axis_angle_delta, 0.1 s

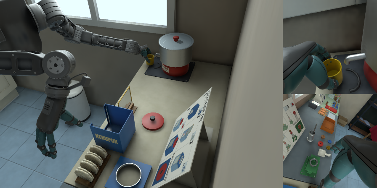R 629 29 395, 5 11 -99, 35 -93 -8, 96, tips 15 -12 123, 21 106 124, 4 106 125, -13 107 122. L 51 784 60, 20 37 -91, 74 -67 -11, 49, tips 15 -14 124, 24 -79 125, 6 -78 125, -10 -42 56. Camera 1111 -12 920, -62 41 -67, 60 79 -7

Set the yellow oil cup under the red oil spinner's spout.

right position: 0.0 0.0 0.0
left position: 0.7 0.3 -0.3; rotation: 0.18 0.50 0.85 0.1; gripper: 3.5; thumb: 0.1 -1.5 -0.2; index: -0.2 0.9 -0.1; middle: 0.0 0.7 -0.2; ring: 0.0 0.0 0.0
